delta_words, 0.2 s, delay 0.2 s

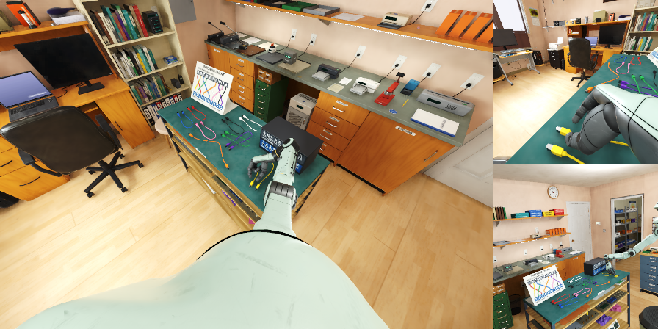R 42 775 517, -30 81 -50, -86 1 52, 11, tips 20 35 149, 21 77 150, 8 52 89, -13 48 79. Base. Head 15 52. Camera 1676, 0 79 62, 100 0 0

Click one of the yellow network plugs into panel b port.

R left 9 down 26 near 16 tipleft 1 open 1t500500500i500500500r500500500 E500500
